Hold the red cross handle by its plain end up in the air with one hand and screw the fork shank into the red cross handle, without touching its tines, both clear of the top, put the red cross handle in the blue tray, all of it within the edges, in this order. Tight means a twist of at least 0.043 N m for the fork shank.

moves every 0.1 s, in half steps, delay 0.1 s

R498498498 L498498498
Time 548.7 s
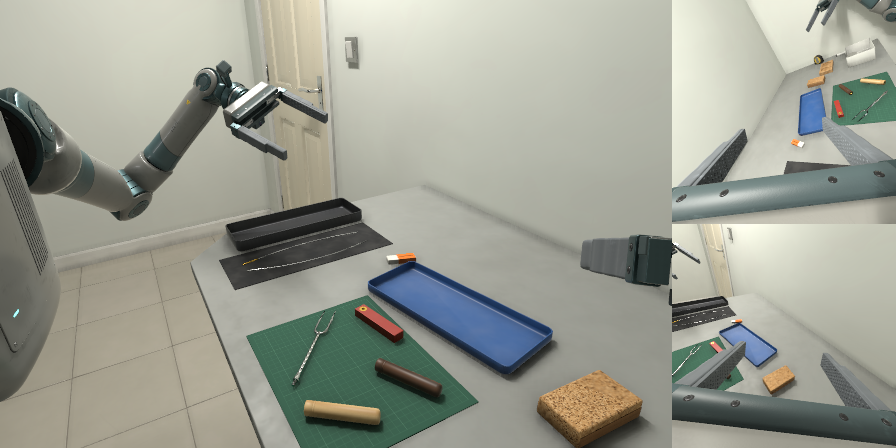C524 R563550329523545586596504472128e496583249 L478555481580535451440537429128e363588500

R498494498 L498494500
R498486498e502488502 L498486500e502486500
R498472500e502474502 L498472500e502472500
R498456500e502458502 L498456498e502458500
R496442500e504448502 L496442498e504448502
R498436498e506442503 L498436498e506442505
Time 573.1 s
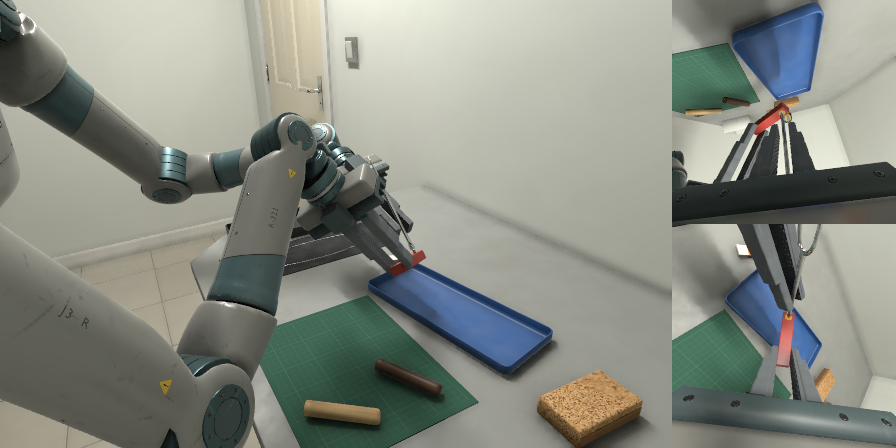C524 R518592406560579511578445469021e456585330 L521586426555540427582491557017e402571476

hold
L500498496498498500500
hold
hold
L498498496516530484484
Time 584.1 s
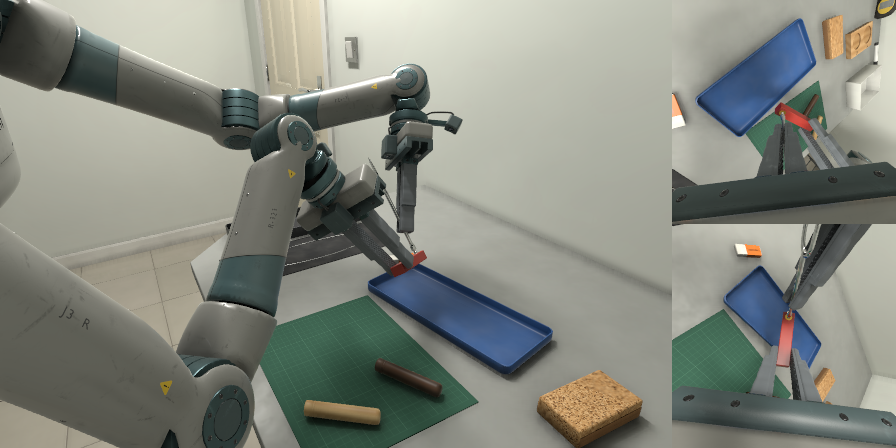C524 R518592406561579511577445469021e455585330 L522586425489584447509448415004e444542472

L498496498557616436500
L498498498555610440512e500480514
L498498498525552473500
L498498498486478515500
L500498498456416547500
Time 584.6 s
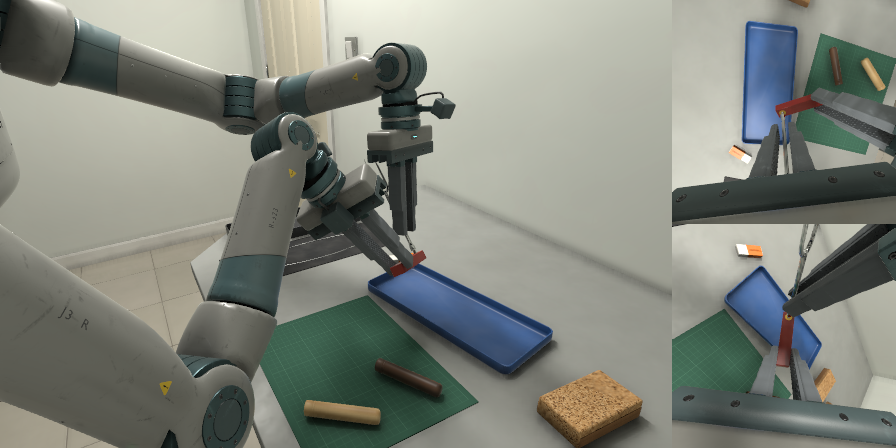C524 R518592405560579511578445469021e456585330 L521586425502599485437489423017e447536475

L498498496443390562500
L498498496442384566500
L496496498442382566500
L496496498442384566500
L498498498443384564500e428574510
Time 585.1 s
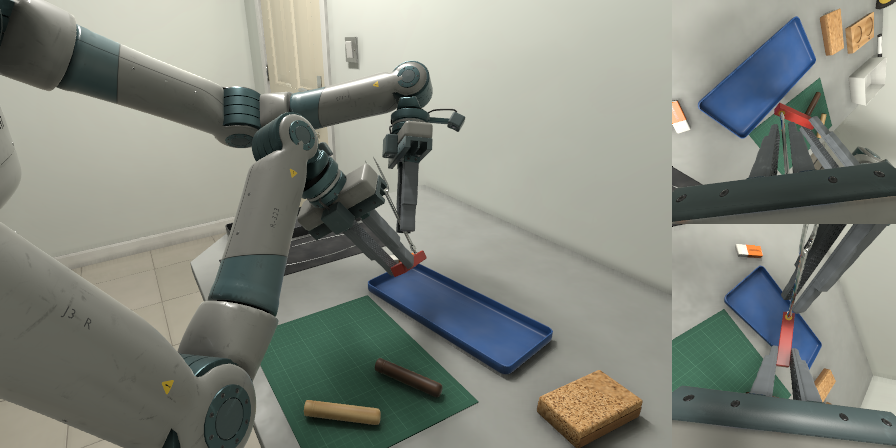C524 R518592406560579511578445469021e456585330 L522586425490580441523444420017e445541472

L498498498443384564500
L498498498443384564500
L498498498442384566500
L498498498441384564500
L498498496445392560500e364582497
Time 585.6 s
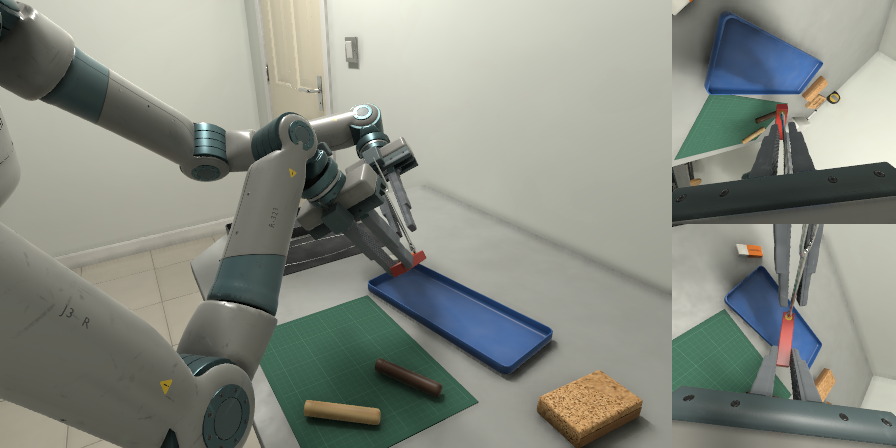C524 R518592406560579511578445469021e456585330 L522586425524550417590455499017e424559476

L498496498448400555500
L498494496461424540484
L498496496489480509500
L500496498519538478500
L502498496539582456500
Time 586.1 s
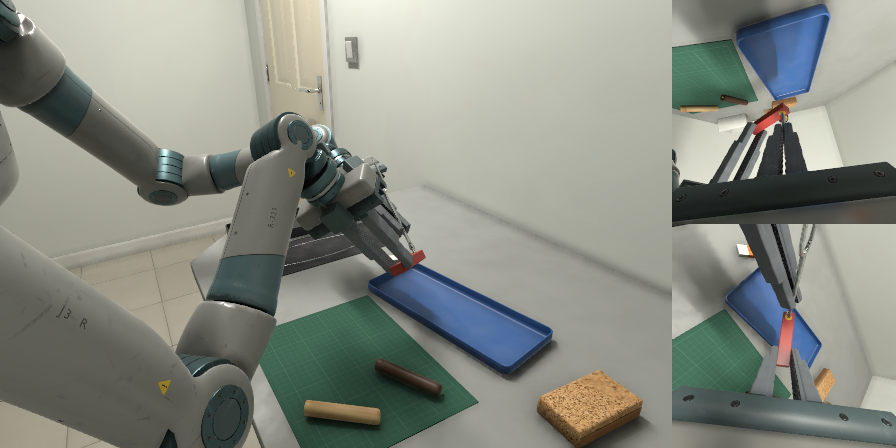C524 R517592406561579511578445470021e456585330 L521586425553540426584488553005e400572476

L502498496551602443500
L498496496555612436500
L496494496558616434500
L496496496560616432500
L496496496560616432500e616414473
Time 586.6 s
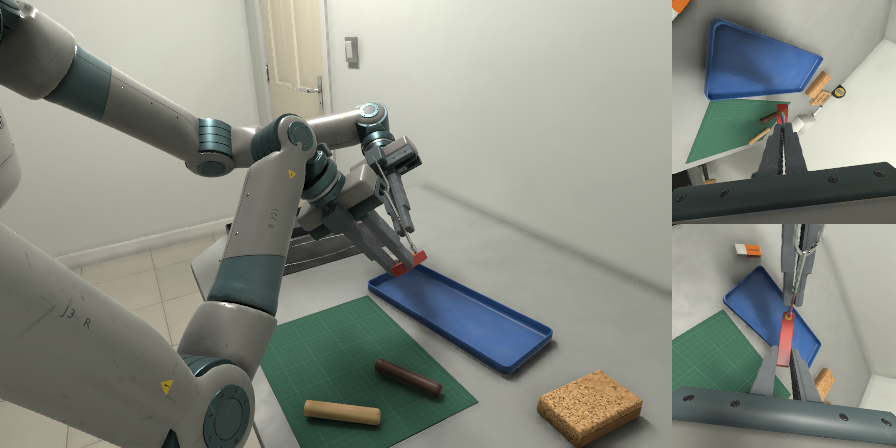C524 R518592406561578511577444469021e456585330 L522586425510557419579445471005e427557476

L496498498560616432500
L498498498560616434500
R498498500 L498498498558616434500
L498498498558618434500
L498498498557616436500
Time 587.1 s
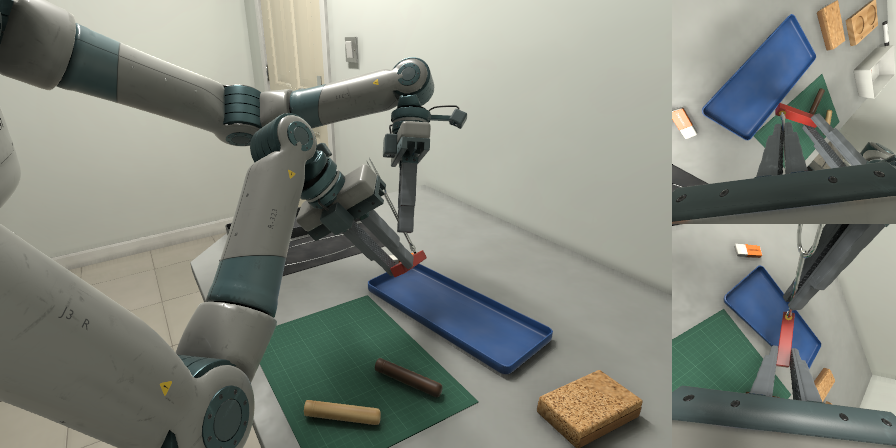C524 R518592406561579511577445469021e455585330 L522586425489588455494454411005e446541472

L498498498557616436511
L498496498532566463500
L498496498493492505500e503506492
L498498498461424542500
L500500496445394560500
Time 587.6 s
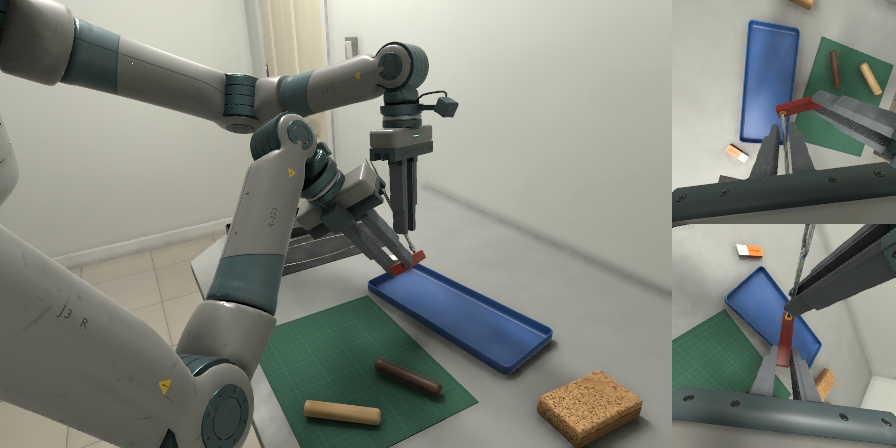C524 R518592406560579511578445469021e456585330 L522586425499598480445483419016e447535475

L498500496442386566500
L498496498440384566500
L496496498442384566500
L496496498443384564500
L498498498443384564500e410584514
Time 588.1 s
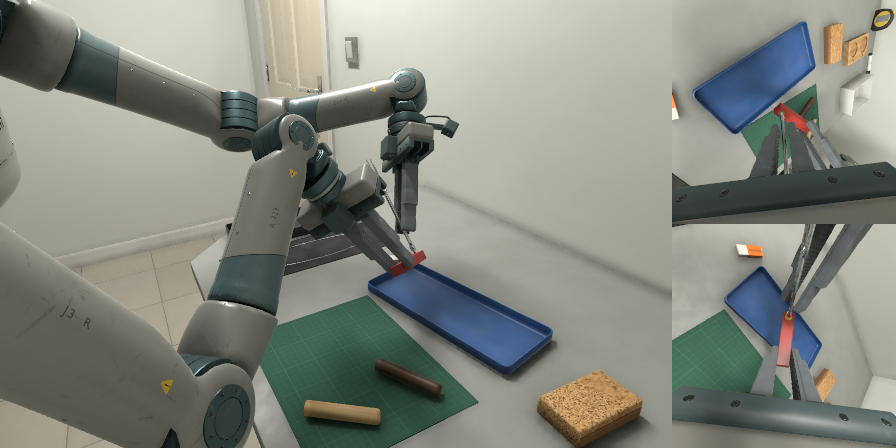C524 R518592406560579511578445469021e456585330 L522586425492575434538441429016e443543473

L498498498443384564500
L498498498442384566500
L498498498442384566500
L498498498443388562500e359584498
L498496498447398557500
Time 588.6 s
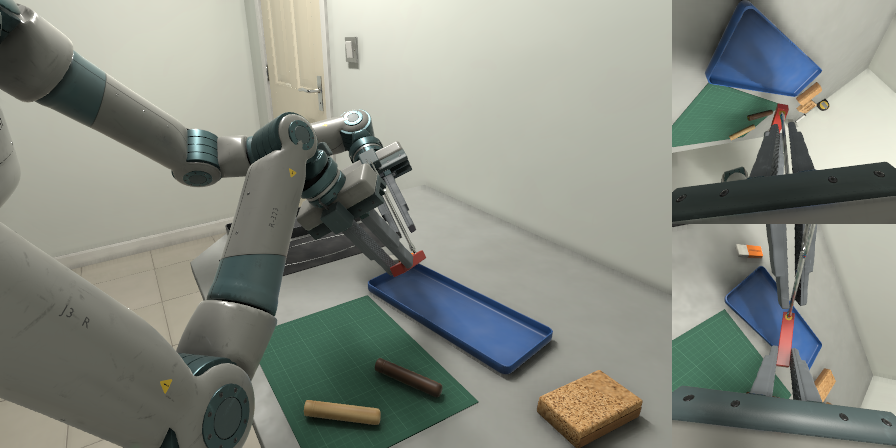C524 R518592406560579511578445469021e456585330 L522586425531547417592463514016e419562477

L498496496455410547500
L498494496468440531500
hold
L500496498494490503500
hold
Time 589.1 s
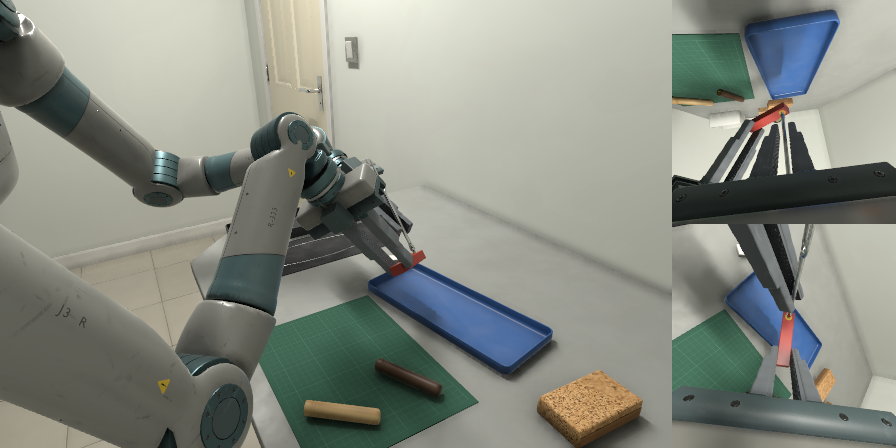C524 R518592406560579511578445469021e456585330 L521586425559539430577497563016e398572476

L498498496500500500500
hold
hold
hold
L500498496516530484484
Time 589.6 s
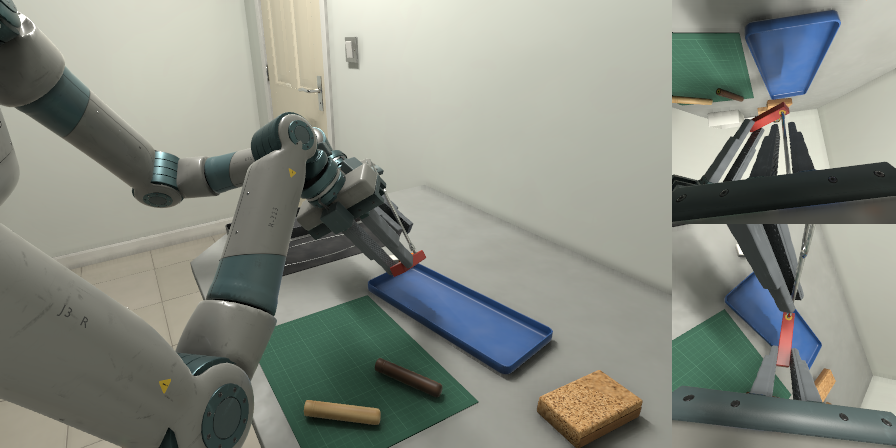C524 R518592406560579511578445469021e456585330 L521586425559539430577497564016e397572476

L500498498530560467500
L500498498544588453500e614452503
L500498496551600443500
L498496496555610438500
L498496496558614434500
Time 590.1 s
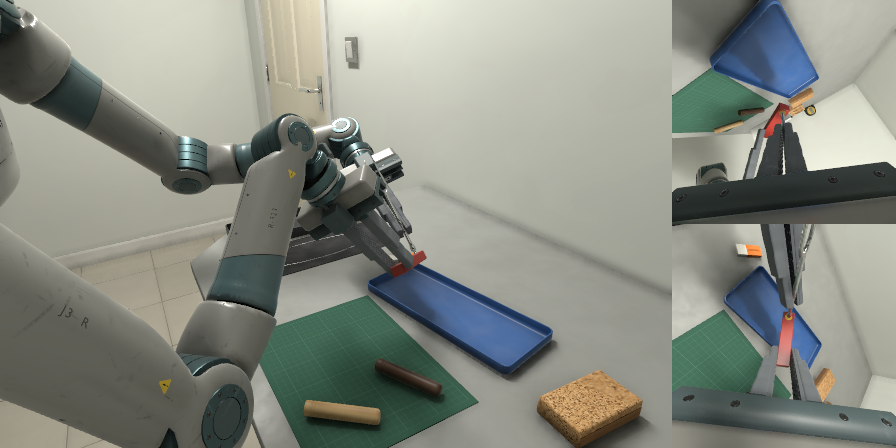C524 R518592406561579511577444469021e455585330 L522587425531546417592462513005e413566476

L496496496560616434500
L496496498560616434500
L498496498560616434500
L498498498558616434500
L498498498558618434500
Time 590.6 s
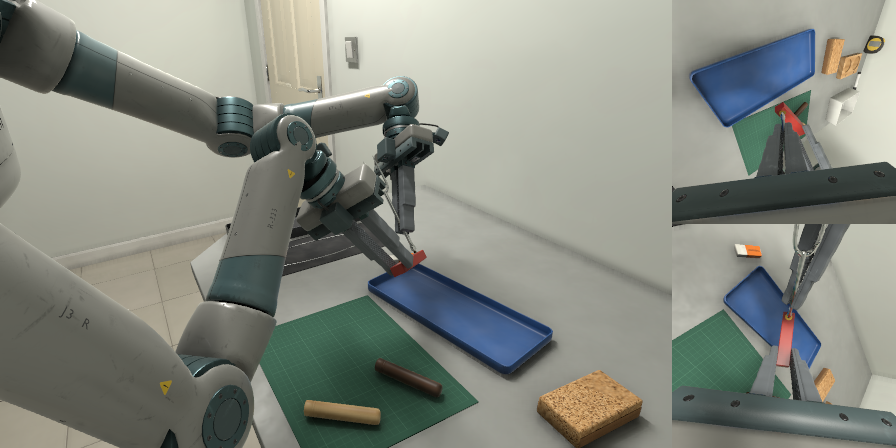C524 R518592406561578511577444469021e455585330 L521586425492575435537442428005e440546473

L498498498558618434500e535458492
L498498498558618434500
L498498498555616436500
L498498498539580456511
L498498498502508496500
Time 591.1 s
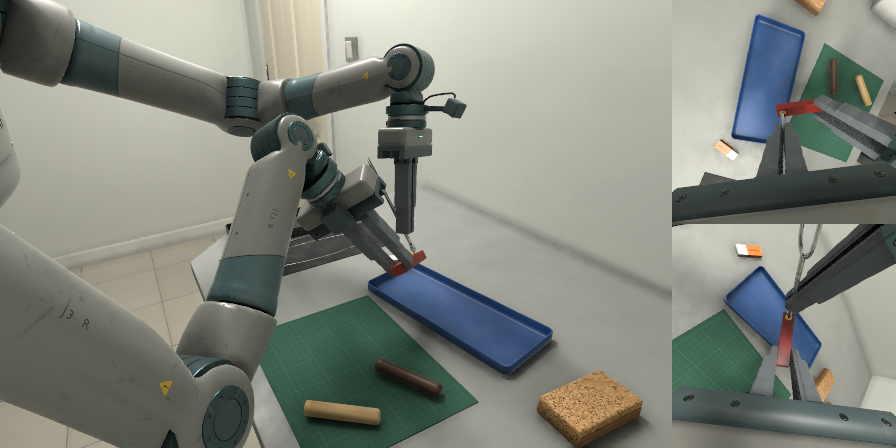C524 R518592406561579511577445469021e455585330 L521586425499598482442484420005e447537473

L498498496466438534500
L500498498447396559500
L500498496440384566500
L498496498442382566500
L496496496443384564500e458558501
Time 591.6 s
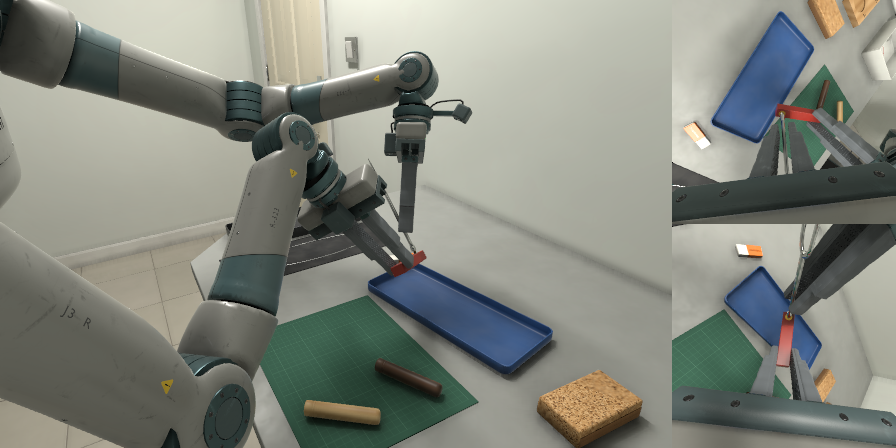C524 R518592406560579511578445469021e456585330 L522586425488588454495453412016e447538472

L496496498443384564500
L498498498443384564500
L498500500442384566500
L500498498442384566500
L498498498442384566500e362594507
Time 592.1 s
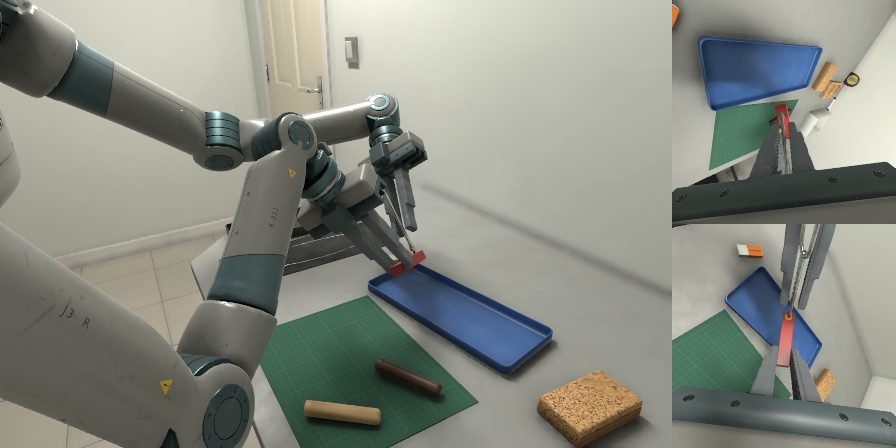C524 R518592406560579511578445469021e456585330 L522586425511558419579446472016e432553475

L498496498445388562500
L496498498447396557500
L498496498454408549484
L498496496477456522500
L500496496507516489500
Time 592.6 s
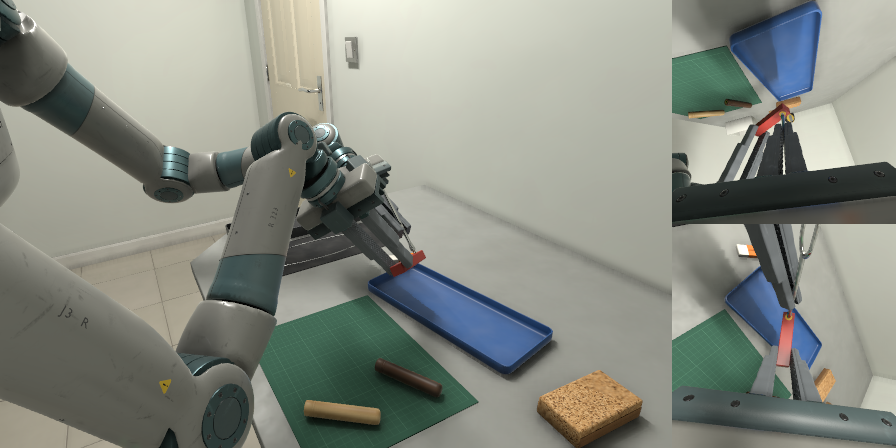C524 R518592406560579511578445470021e456585330 L521587425554541426583490554005e403570476

L502498496532568461500
L502498496546596447500
L500496496553610439500e646424490
L496494496558614434500
L496494496558616434500
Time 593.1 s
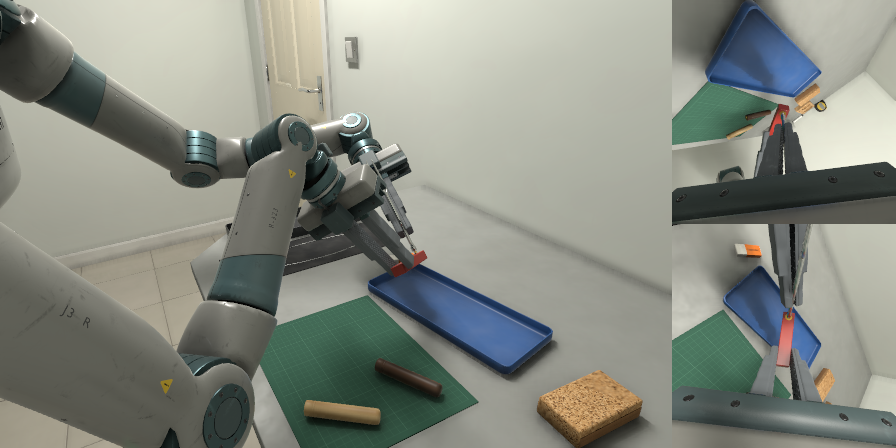C524 R518592406561579510577444469021e456585330 L522587426523550416589455498005e418563477

L494494495558618434500
L496496496558618434500
L496496498560618434500
L496496498560618434500
L496496498558618434500
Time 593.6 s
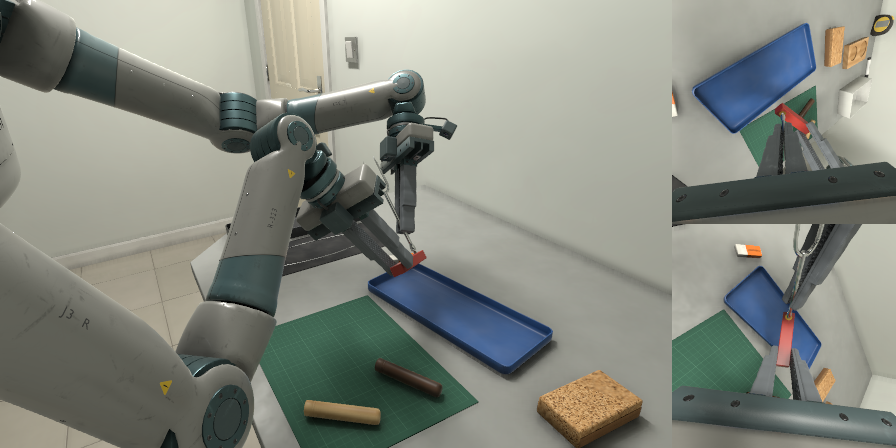C524 R518592406561579511577445469021e455585330 L522586425490581442522445420005e443544473

L496498498557618436500
L498498498557618436500e507476509
L498498498546594451511
L498498498509524489500
L498498498473450529500
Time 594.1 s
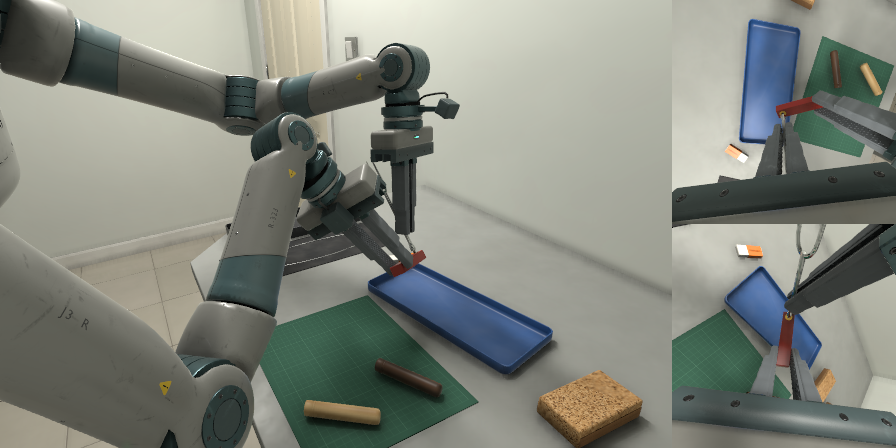C524 R518592406560579511578445469021e455585330 L521586425502599486436490424016e447536474

L500498498449400557500
L498498498443386564500
L498496496442382566500
L496496496443384564500
L498496496443384564500
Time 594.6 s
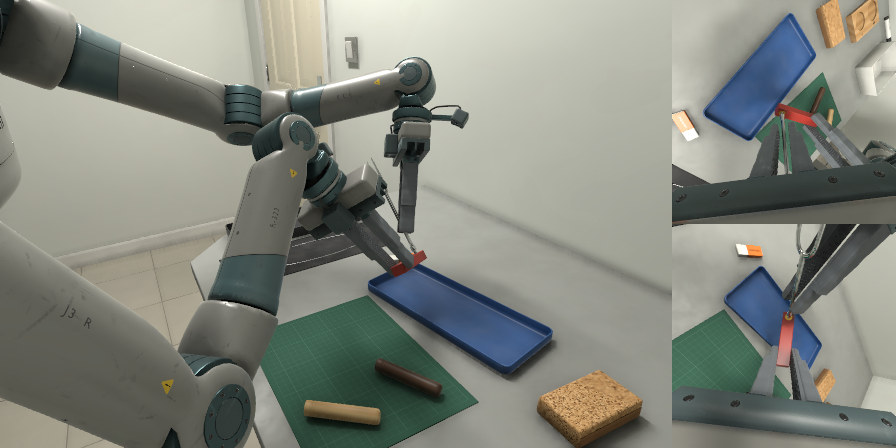C524 R518592406560579511578445469021e456585330 L522586425488584446511448416016e446540472

L498498498443384564500e420578513
L498500500442384566500
L498500498442384566500
L498498498443384564500
L498496498443386562500e357588504
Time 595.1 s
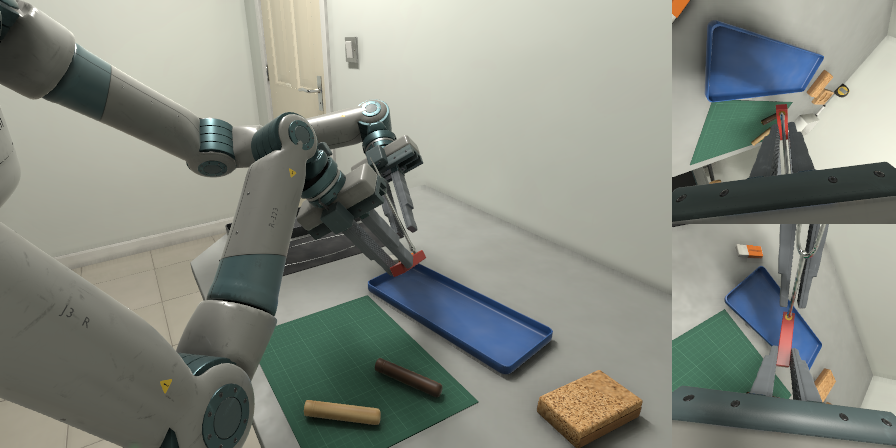C524 R518592406560579511578445469021e455585330 L522587425518553417586451487016e428557475

L498496498447394559500
L498496498452402553484
L498496496471446529500
L498496496500506496500
L500496496528560467500
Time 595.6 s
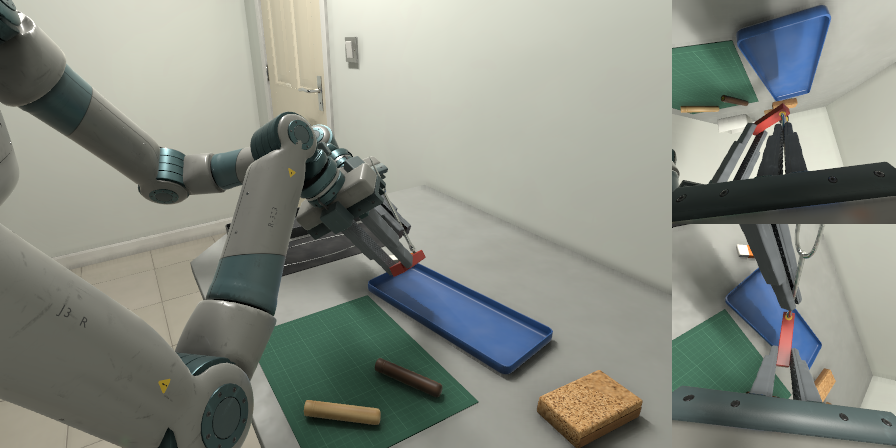C524 R517592406560579511578445470021e456585330 L521586425555540427582491556005e401571476

L502498496546592449500e623446498
L500498496553606439500
L496496496555614436500
L496494496558616434500
L496494498560616434500
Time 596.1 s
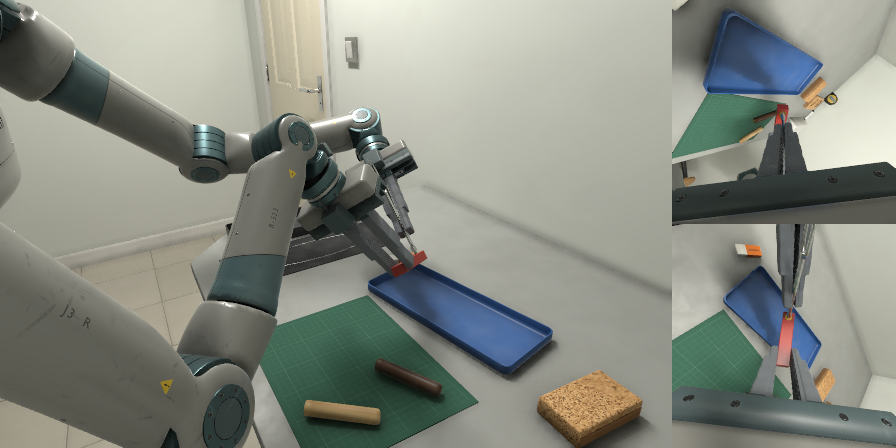C524 R518592406561579511577444469021e456585330 L522587425516554417584449483004e423560476

R498498498500498502500 L496496498560616434500
R498498498 L496496498558616434500
L498496498558618434500
L498496498557618436500
L498498498557616436500e527464497
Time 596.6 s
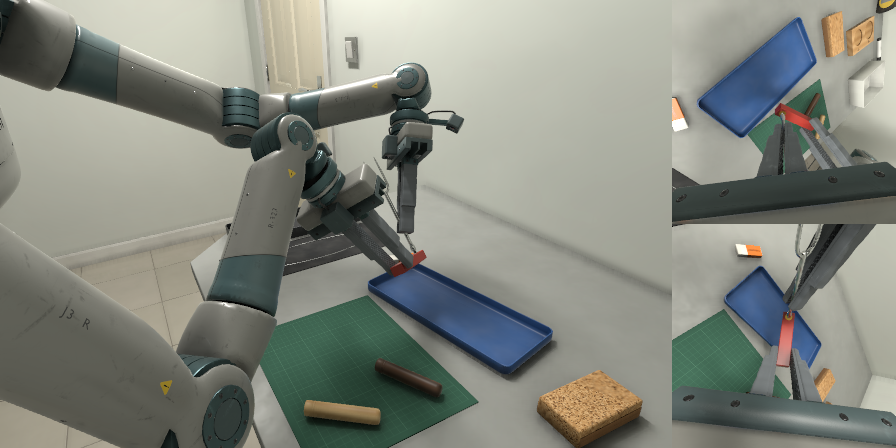C524 R518592406561579511577445469021e455585330 L522587425489585449506449414004e445542472

L498498498555616436500
L498498498553610439500
L498496498537578458500
hold
hold
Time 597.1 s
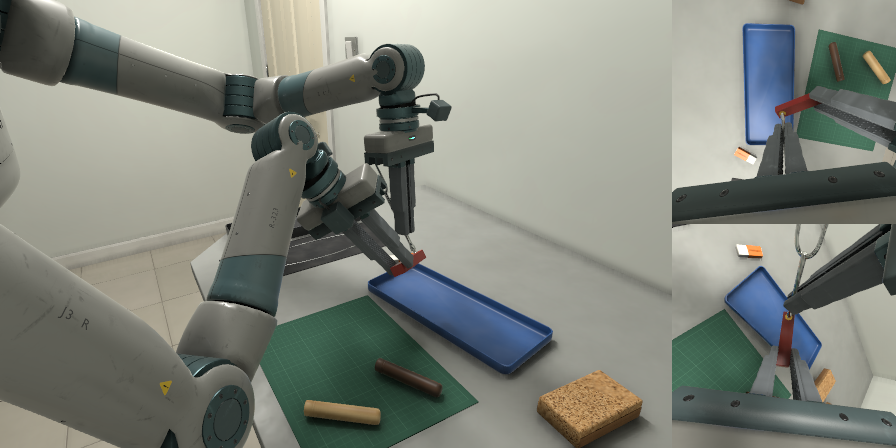C524 R518592406560579511578445470021e456585330 L521586425506599489429497430005e447535475

L500498498500502500500
L498498496
L498496496498494504512
L496496496481460522500
L498498498461424542500
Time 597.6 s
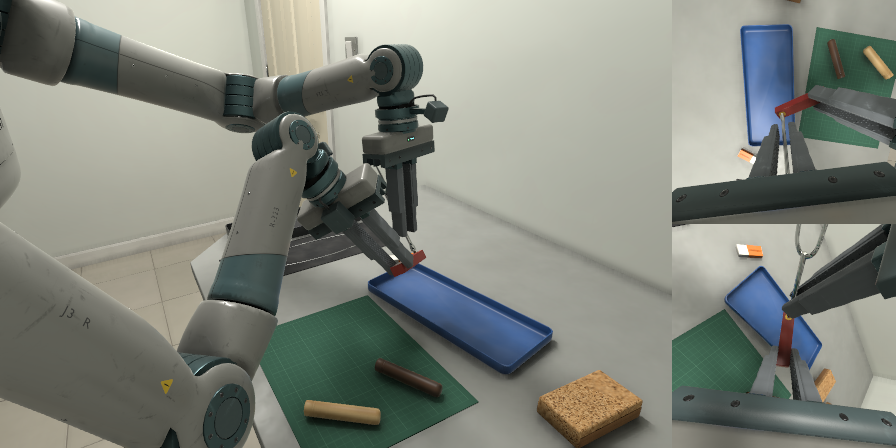C524 R518592406560579511578445470021e456585331 L522586425505599489429496430017e447535475

L498500498447396559500
L498500498443386564500
L498498498442384566500
L498496498445384564500e466552496
L498498498445384564500
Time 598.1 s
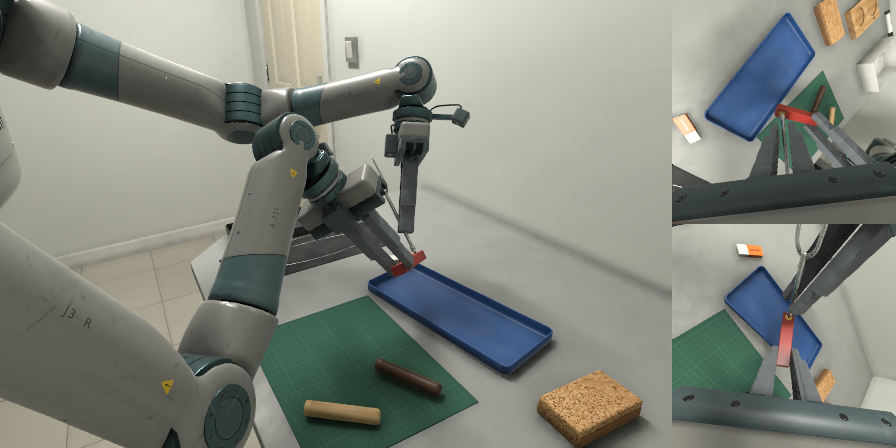C524 R518592406560579511578445470021e456585330 L522586425488584448507448415017e447540472

L498498498445384564500
L498498498443384564500
L498498498443384564500
L498498500442384566500
L498498500443384564500e359590504
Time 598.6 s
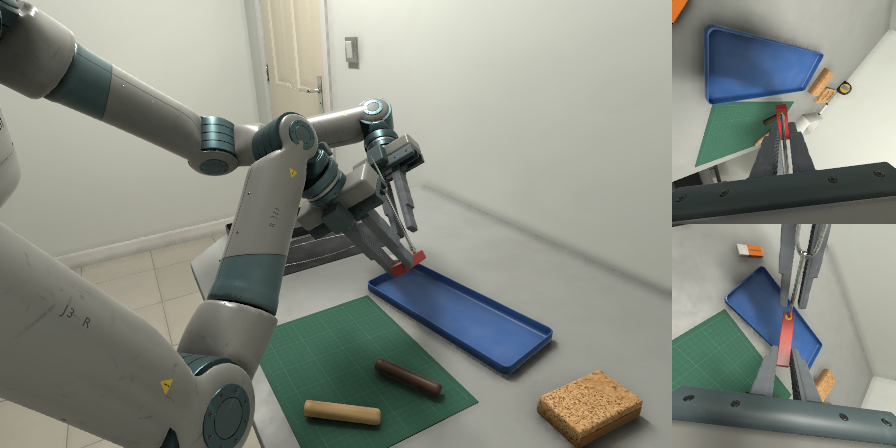C524 R518592406560579511578445470021e456585330 L522587425516554418584449483017e429556475

L498496498445392558500
L498496496450400553500
L498494496466434534484
L498496496494494503500
L500498496523548472500
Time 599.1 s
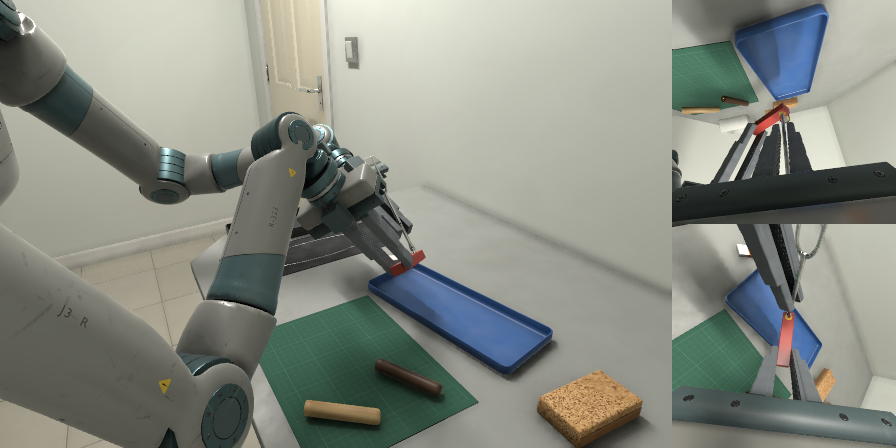C524 R518592406560579511578445470021e456585330 L521586425555541427582491556005e401571476

L502498496542588452500
L500498496553606441500
R496496498502500500500 L498496496555614436500e650416487
L496496496558616434500
L496496496558616432500
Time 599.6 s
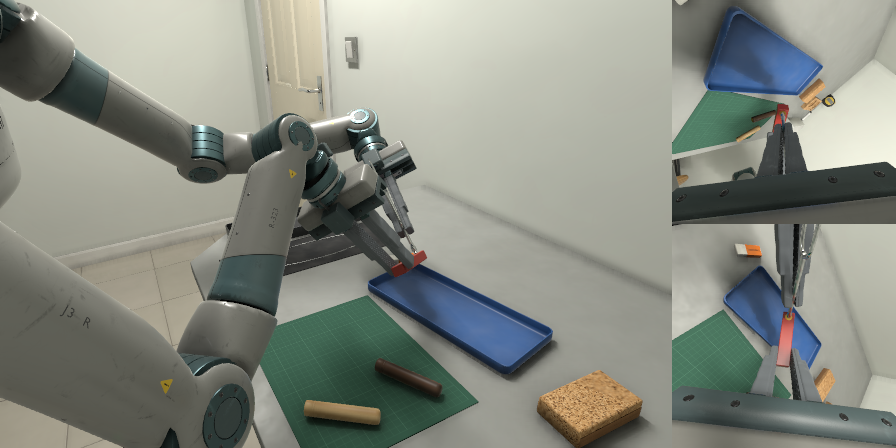C524 R518592406561579511577444469021e455585330 L522587425517553417586451487005e422560476

L496496496560618432500
R498498498 L496496498560618432500
L498498498560618434500
L498498498558618434500
L498498498558616434500
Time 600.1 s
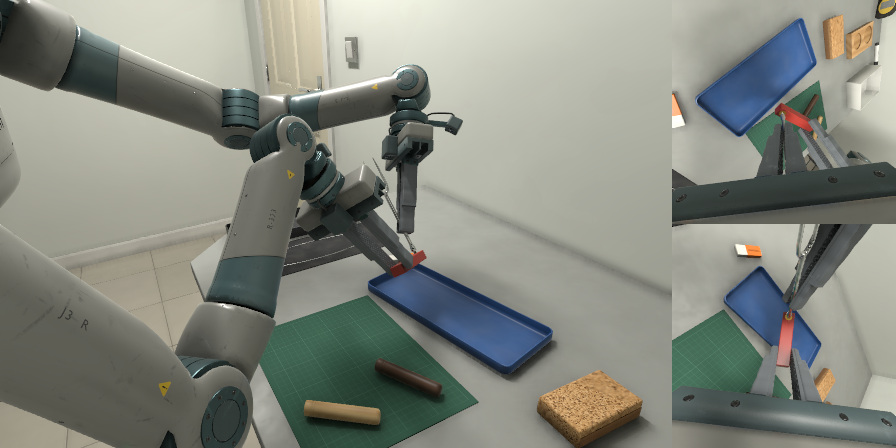C524 R518592406561578511577445469021e455585330 L522587425488584447510448415005e444542472

L498498498556616434500e511472509
L498496498553612439511
L498496498525554473500
L498496498488478515500
L500500498456414547500
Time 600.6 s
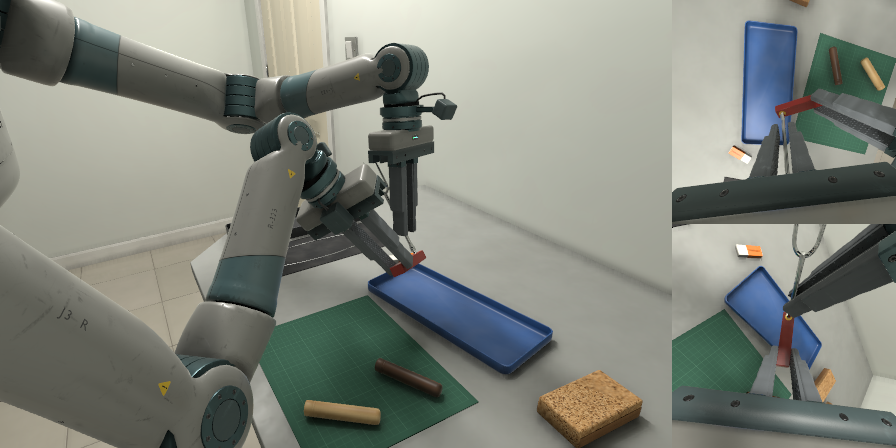C524 R518592406560579511578445469021e455585330 L521586425501599485437489423016e447535474

L500500498443388562500
L498498498441382564500
L496496498443384564500e468550496
R496496498 L496496496443384564500
L496498498442384566500
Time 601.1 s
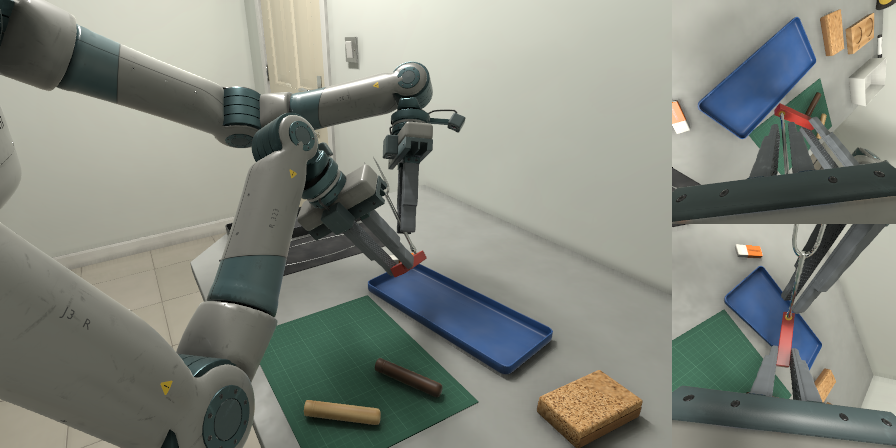C524 R518592406560579511578445469021e455585330 L522586425490580441523444420016e445541472

L498498498442384566500
L500498498443384564500
L498498498443384564500e370594512
L498498498443384564500
L498498498445392560500
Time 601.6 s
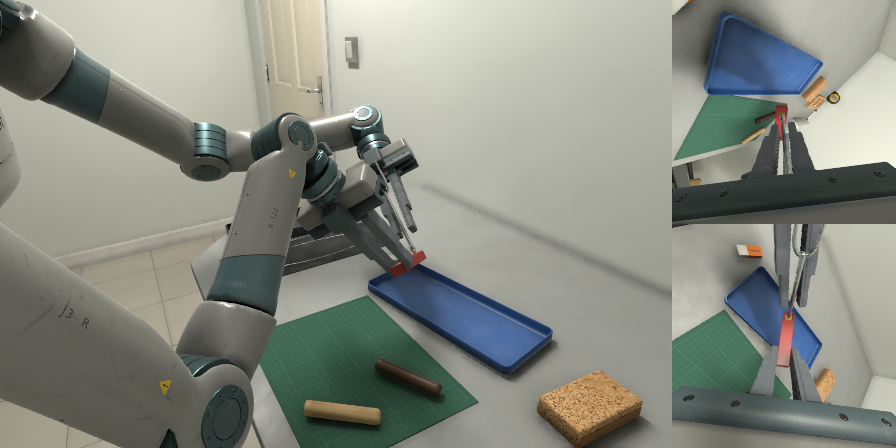C524 R518592406560579511578445469021e455585330 L522587425524550417590455499016e424559476

L498496498450400555500e374566494
L498496498461424540484
L498496496489480509500
L500496496517538478500
L502498496539582456500
